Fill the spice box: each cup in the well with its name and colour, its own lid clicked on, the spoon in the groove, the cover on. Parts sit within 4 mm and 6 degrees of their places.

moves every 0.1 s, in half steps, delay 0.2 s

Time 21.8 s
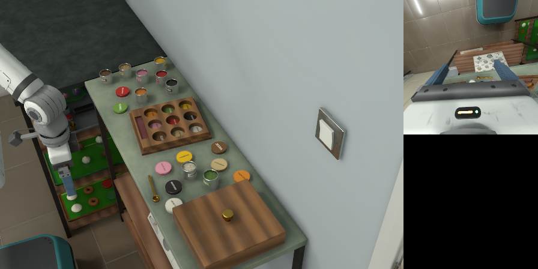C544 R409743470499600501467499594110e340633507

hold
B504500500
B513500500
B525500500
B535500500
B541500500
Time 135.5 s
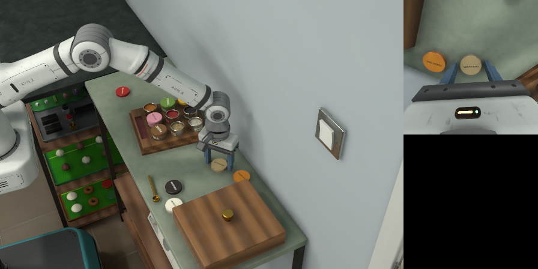C544 R504798527500600500412500547064e426686529

hold
R500500500
hold
hold
hold
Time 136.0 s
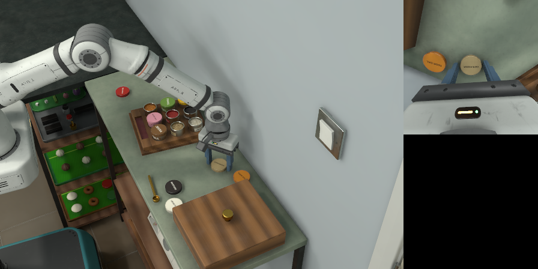C544 R504798527500600500412500547050e426686529

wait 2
R499478502
R496454502
R490422510504500498500
R479410519507500498500
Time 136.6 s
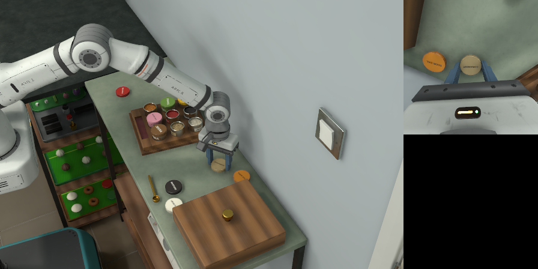C544 R504796527500600500412500547049e425683529

R470412532508500496500
R458428543508500496500
R445448556508500496500
R432464566508500496500
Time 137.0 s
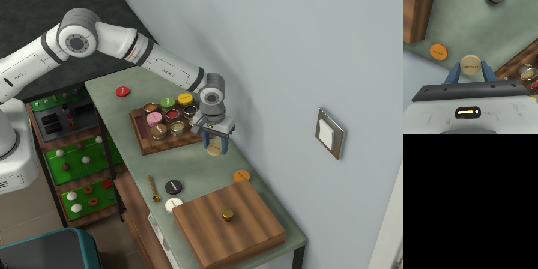C544 R499779532502600504412500547049e417669530

R421480578508500496500
R418492581508500496500
R421502580510500497500
R428506575510500497500
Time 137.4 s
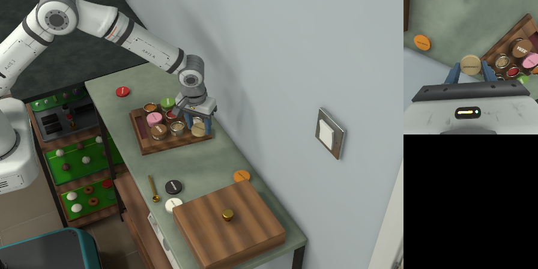C544 R486772545506599509412501547049e406657536

R444510555
R463512534
R483514515
R495512506
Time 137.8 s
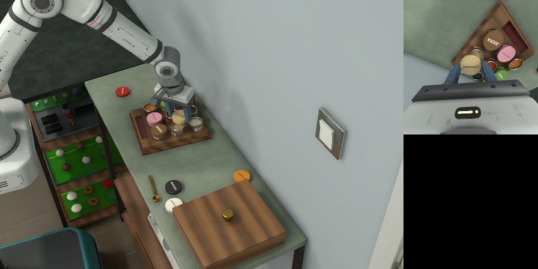C544 R473774559508599514412500547049e400652540

hold
hold
hold
R498526496
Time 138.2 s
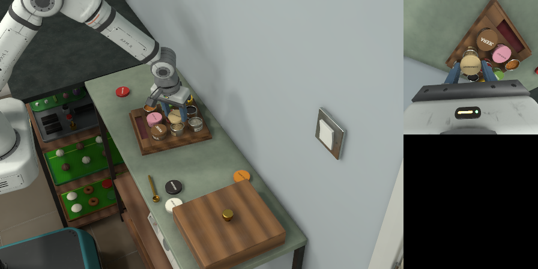C544 R472776560507599514412500547049e400653541

R497552495
R498552496
R500530500
R502510504
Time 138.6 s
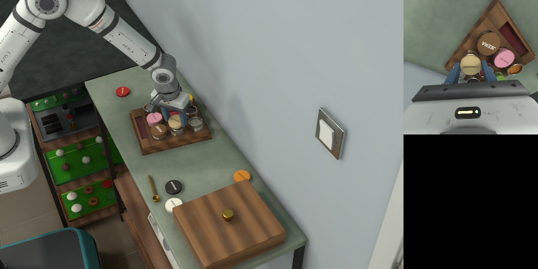C544 R471783559507599514412500547049e404656541

R503504510
R504504508
R502506504
R501510498
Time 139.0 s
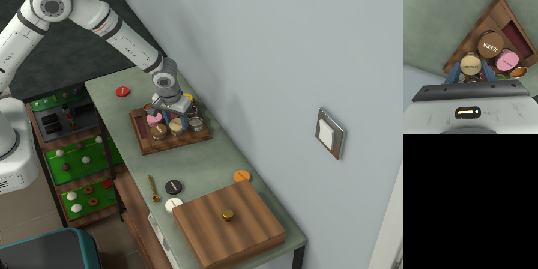C544 R472785561507599514412500547049e405657542

R500512497
R500512497
hold
hold
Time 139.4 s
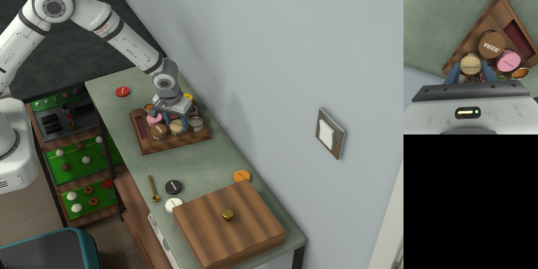C544 R472786560508599514412500547049e406658542

R498508499499500502510
R498508499500500500507
R498506499500500500500
hold
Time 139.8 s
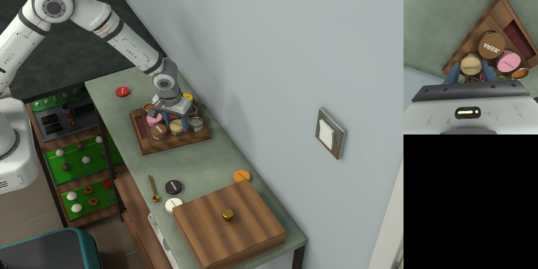C544 R472787560507599514412500547059e406658542

R500490500496500502500
R502480501488500506500
R502474501483500509500
R498482499480500509500
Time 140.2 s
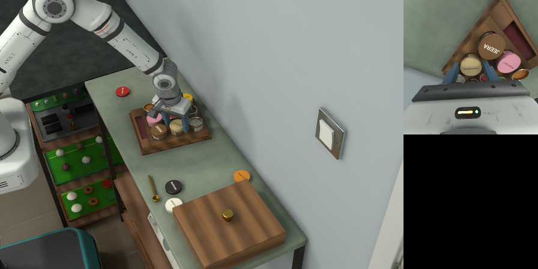C544 R472785560506599511412500547056e406658543

R500492497484500508500
R500498500491500505500
hold
hold
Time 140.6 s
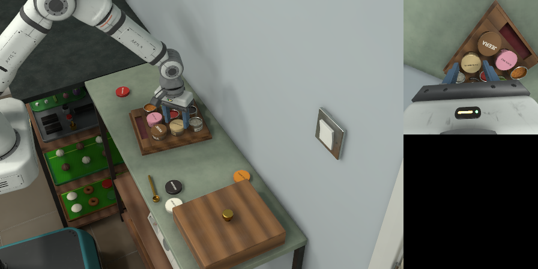C544 R472783560500600500411500547056e406659546

R500500500500500500475
hold
hold
hold
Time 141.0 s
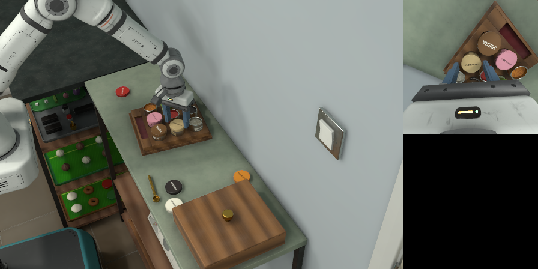C544 R472783560500600500412500547050e406659546

hold
hold
R498504499
R498512499
R500522500
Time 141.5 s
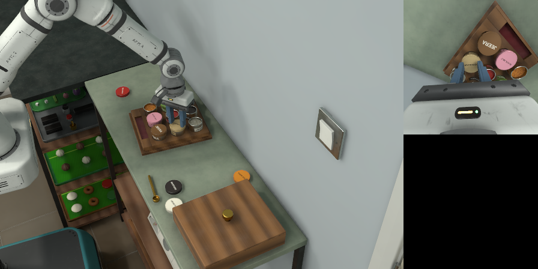C544 R472783560500600500412500547031e406659546

R500530500
R500536500
hold
hold
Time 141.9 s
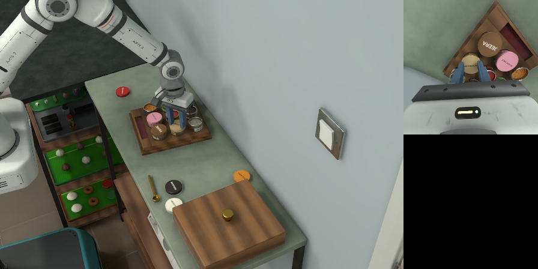C544 R471784560501600500412500547031e407660546

R500506500
R495482506500500500532
R469474536
R438476568
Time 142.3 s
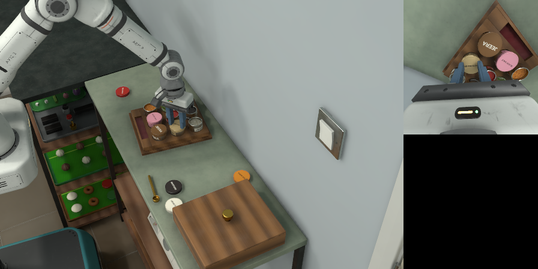C544 R472784560500600500412500547031e406659546

R422490589
R424498590
R426500587
R423498587
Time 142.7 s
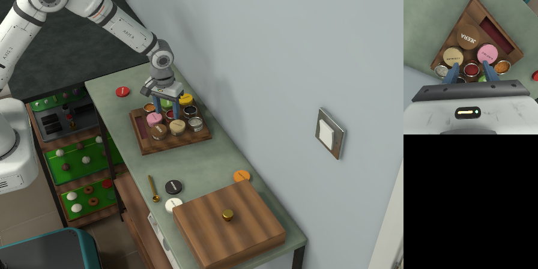C544 R460781574501600500412501547063e398653554

R425500589502500501500
R425500586
R425500586
R423500587
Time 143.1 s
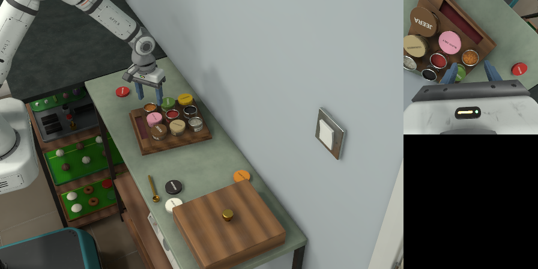C544 R445781591500600500412500547063e390651563

R425504589
R426508587
R432520579
R441532568
